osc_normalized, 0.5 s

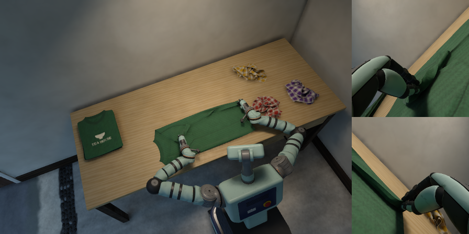R 698 -269 832, 64 0 -77, 77 0 64, 0, tips 12 31 105, 18 42 105, 4 41 106. L 604 224 840, 57 0 -82, -82 0 -57, 0, tips 12 -30 105, 18 -41 105, 3 -40 106. Base. Camera -126 393 2394, 50 -11 -86, -36 -93 -9

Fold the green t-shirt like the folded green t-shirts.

[-0.054, 0.001, -0.013, 0.000, 0.074, -0.001, 1.00, 0.000, 0.000, 0.000, 0.000, 0.000, 0.000, 0.000, 0.000, 0.000, -0.108, 0.001, -0.037, 0.000, 0.130, 0.000, 1.00, 0.000, 0.000, 0.000, 0.000, 0.000, 0.000, 0.000, 0.000, 0.000, 0.000, 0.000, 0.000]
